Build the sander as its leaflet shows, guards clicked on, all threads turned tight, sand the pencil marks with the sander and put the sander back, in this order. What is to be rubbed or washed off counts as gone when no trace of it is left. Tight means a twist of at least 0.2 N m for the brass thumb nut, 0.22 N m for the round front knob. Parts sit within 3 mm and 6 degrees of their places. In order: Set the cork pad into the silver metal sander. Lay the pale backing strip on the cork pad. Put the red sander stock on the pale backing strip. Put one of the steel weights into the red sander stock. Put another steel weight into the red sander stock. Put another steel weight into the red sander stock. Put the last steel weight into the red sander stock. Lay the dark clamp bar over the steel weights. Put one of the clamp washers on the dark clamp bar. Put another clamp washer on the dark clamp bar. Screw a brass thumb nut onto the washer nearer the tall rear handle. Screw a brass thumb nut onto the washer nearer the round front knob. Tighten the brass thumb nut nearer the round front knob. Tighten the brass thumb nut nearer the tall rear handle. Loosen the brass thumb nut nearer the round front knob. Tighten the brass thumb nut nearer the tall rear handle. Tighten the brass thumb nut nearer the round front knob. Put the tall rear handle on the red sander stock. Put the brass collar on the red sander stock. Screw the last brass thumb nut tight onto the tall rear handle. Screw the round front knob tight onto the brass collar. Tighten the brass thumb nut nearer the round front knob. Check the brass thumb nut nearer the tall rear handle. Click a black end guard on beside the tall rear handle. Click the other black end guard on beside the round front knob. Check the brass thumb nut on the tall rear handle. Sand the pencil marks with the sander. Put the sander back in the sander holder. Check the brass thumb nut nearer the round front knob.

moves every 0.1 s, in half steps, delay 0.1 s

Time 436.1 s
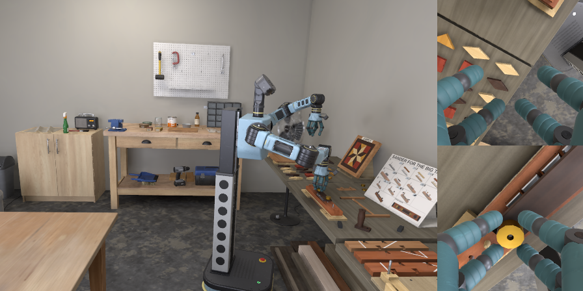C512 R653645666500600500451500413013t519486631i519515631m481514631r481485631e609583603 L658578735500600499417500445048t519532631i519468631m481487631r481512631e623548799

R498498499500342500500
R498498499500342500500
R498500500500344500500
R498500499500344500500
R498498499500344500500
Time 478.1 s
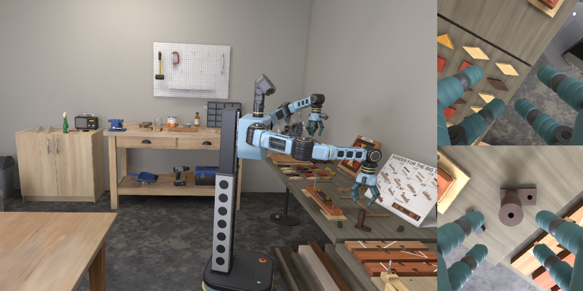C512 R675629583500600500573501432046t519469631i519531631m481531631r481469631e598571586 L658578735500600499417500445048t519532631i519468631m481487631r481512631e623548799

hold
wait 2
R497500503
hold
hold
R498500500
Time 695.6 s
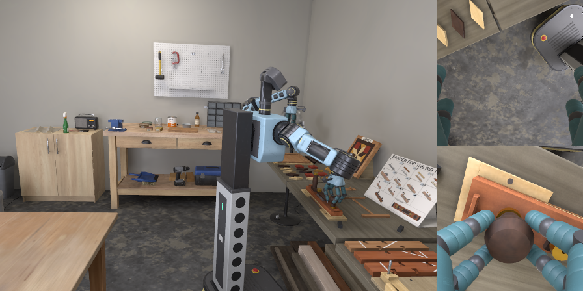C512 R655643620500600500438500578032t519476631i519524631m481524631r481476631e632578548 L619568739500600500466500406111t518566631i519434631m481434631r481566631e557542774

R498500499500342500500t499497500m500502500r500497500e506488501
R498498499500342500500
R498498499500342500500t500501500r500501500
R498498499500342500500r500501500
R498500499500342500500
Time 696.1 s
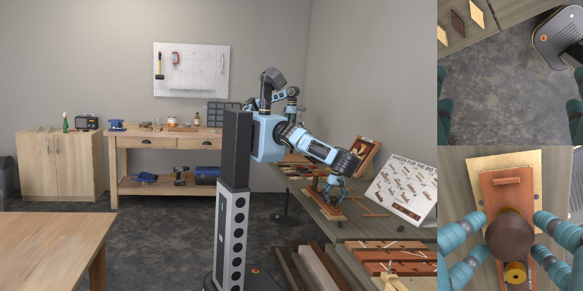C512 R655643620500600500402500482041t518471631i519528631m481528631r481471631e633576548 L619568740500600500466500406111t518566631i519434631m481434631r481566631e557542774

R500498500500342500500
R500498500500342500500
R498498500500342500500
R498500499500342500500
R498500499500342500500
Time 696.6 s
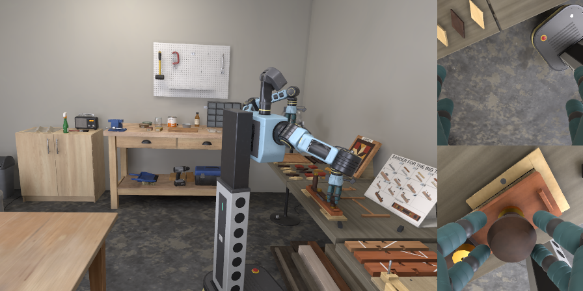C512 R655643620500600500470500405041t519471631i519528631m481528631r481472631e633576548 L619568740500600500466500406111t518566631i519434631m481434631r481566631e557542774

R498500499500342500500
R498498499500342500500
R498498499500342500500e504488501
R498498500500342500500
R500498500500342500500
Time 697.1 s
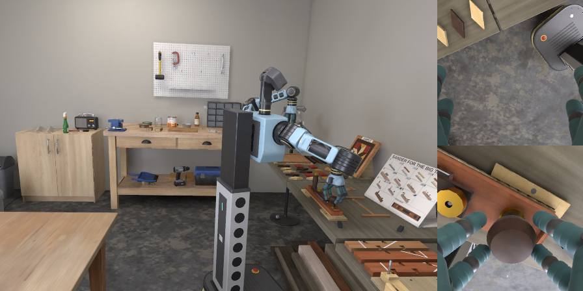C512 R655643620500600499570499429041t519471631i519528631m481528631r481472631e633574548 L619568740500600500466500406111t518566631i519434631m481434631r481566631e557542774

R500500500500342500500
R498500500500342500500
R498500500500342500500
R498498499500342500500
R498498499500342502500
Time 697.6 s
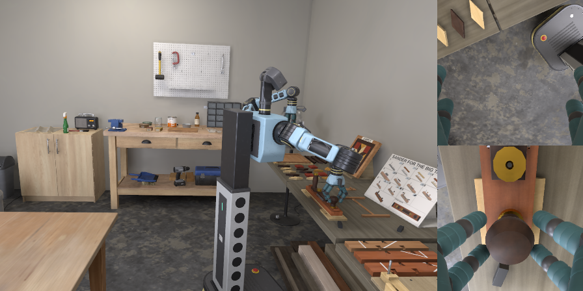C512 R655643620501600500596499529041t519471631i519528631m481528631r481472631e634573548 L619568740500600500466500406111t518566631i519434631m481434631r481566631e557542774

R498498499499350502500
R498500500500390500500
R500500500500436500500
hold
hold
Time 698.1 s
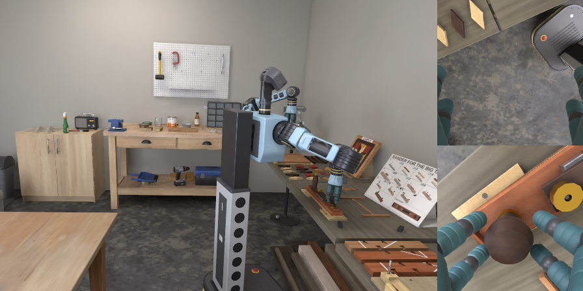C512 R655643620500600500547500588041t519471631i519528631m481528631r481472631e634573548 L619568740500600500466500406111t518566631i519434631m481434631r481566631e557542774

hold
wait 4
R498502499
hold
hold
hold
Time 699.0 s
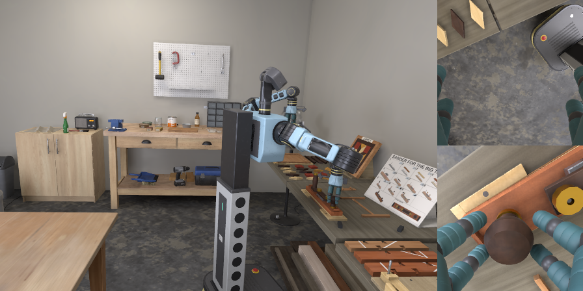C512 R655644620500600500545500589041t519471631i519528631m481528631r481472631e634573548 L619568740500600500466500406111t518566631i519434631m481434631r481566631e557542774

hold
R498498499500512500500t500511500i500490500m500490500r500510500
R498498499500530500500t500503499i500494499m500495499r500506499
R498500499500556500500t500503500i500497500m500497500r500503500
R498500500500580500500t500504500i500496500m500496500r500504500
R498500500500598498500t500503501m500501501r500499501
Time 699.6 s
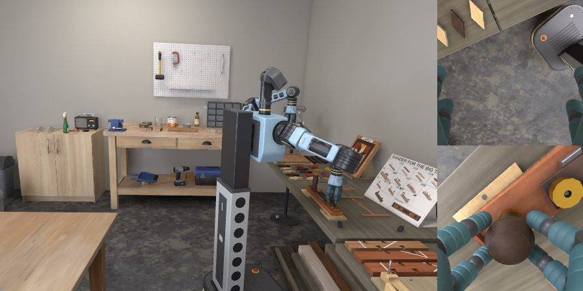C512 R655644620500600500565500576030t519477631i519523631m481523630r481477631e634573548 L619568740500600500466500406111t518566631i519434631m481434631r481566631e557542774

R498500500500604498500t500504501m500502501
R498498500500608500500t500502499i500497499m500496499r500505499e502500501
R500498498500608500500t500508497i500488496m500486496r500515495
R500498498502608500500t500513494i500480491m500477491r500523491
R500498498500608500500t500514495i500478491m500477491r500523491
